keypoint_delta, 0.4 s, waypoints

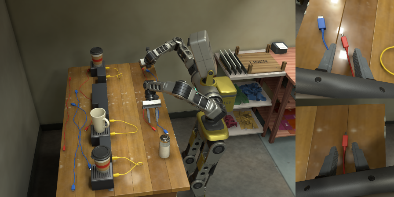R -25 1264 2010, -25 77 59, 92 -1 39, 29. L 34 1264 1412, 11 77 -63, -99 0 -16, 35. Base. Camera 2411, 0 61 79, 100 0 0

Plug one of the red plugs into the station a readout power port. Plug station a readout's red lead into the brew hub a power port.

R490531525500499500500499500 L504531472501500500501500500 B500500500
